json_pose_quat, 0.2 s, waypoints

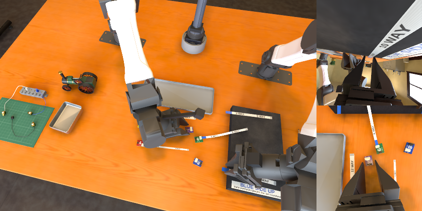R 387 64 14, -17 48 -86, 94 34 0, 31. L 479 210 33, 3 -75 -66, 100 3 1, 21. Camera 651 56 620, -46 -15 -87, -30 95 -1
{"right": {"position": [0.387, 0.064, 0.014], "rotation": [0.214, -0.553, -0.790, -0.153], "gripper": 0.031}, "left": {"position": [0.479, 0.210, 0.033], "rotation": [0.296, 0.637, 0.653, -0.284], "gripper": 0.021}}

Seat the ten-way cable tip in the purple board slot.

{"right": {"position": [0.386, 0.063, 0.015], "rotation": [0.219, -0.553, -0.789, -0.153], "gripper": 0.024}, "left": {"position": [0.479, 0.210, 0.032], "rotation": [0.296, 0.636, 0.653, -0.284], "gripper": 0.014}}
